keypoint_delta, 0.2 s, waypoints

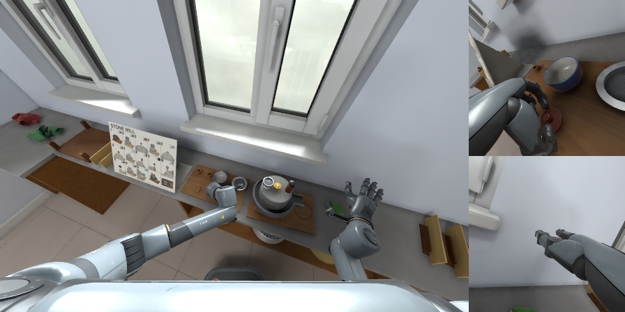R 455 593 267, 20 82 54, 71 -50 49, 47, tips 71 87 86, 34 146 93, 6 155 100, -22 148 93. L -91 761 370, -1 100 3, 67 3 -74, 14, tips 17 -25 107, 26 -67 109, 6 -44 75, -13 -40 66. Base. Head 0 50. Camera 783, 0 77 64, 100 0 0

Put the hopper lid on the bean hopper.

R499499500t500500500i500500500m500502497r500500500 L500502500503501497497501504t500500500i500500500m500500500r500500500 B500500501 E501500
